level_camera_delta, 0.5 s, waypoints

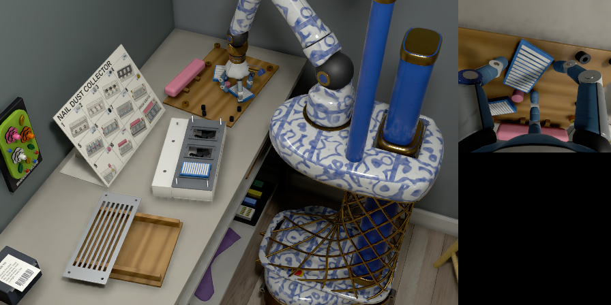R 13 1431 1742, 0 100 1, -77 1 -63, 79, tips 0 -57 147, 37 22 147, -38 22 147. Base. Camera 1462, -1 71 71, 100 1 0

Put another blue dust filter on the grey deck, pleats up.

R500504500500500500483t500512500i494497500m506497500 B500500500
